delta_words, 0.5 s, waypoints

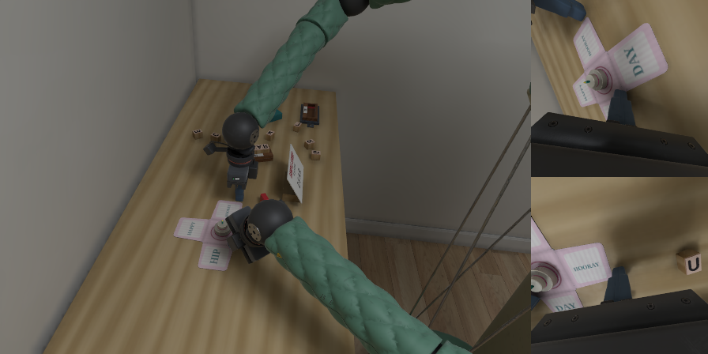R -32 705 790, 0 100 0, 12 0 99, 0. L -37 701 618, -37 81 45, 51 58 -63, 0. Base. Camera 717, 3 63 78, 100 -5 0

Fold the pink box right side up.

R left 1 up 2 near 8 tipaway 0 L down 4 near 1 tipaway 0 open 1 B500500500
